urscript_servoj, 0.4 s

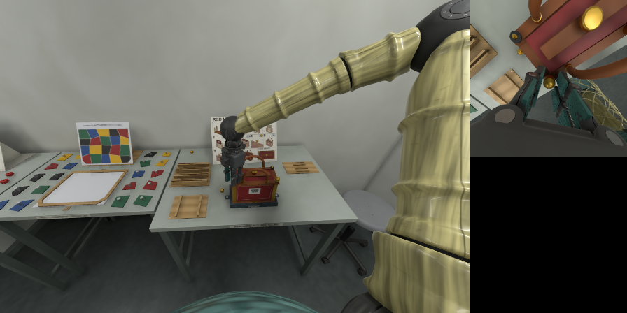R joints 140 34 40 123 -61 -57 127, 598 -140 180, 0 0 -100, -90 -43 0, 25. Torso joints 605. Base. Camera 135 -24 649, 78 -21 -59, -26 -97 0
servoj([2.4388, 0.5948, 0.6919, 2.1531, -1.0696, -1.0032, 2.2129])
rq_move(198)
set_torso([0.605])
set_base([0.000, 0.000, 0.0000])

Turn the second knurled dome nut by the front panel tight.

servoj([2.3481, 0.6725, 0.8131, 2.1533, -1.1504, -1.1092, 1.4075])
set_base([0.000, 0.000, -0.0001])
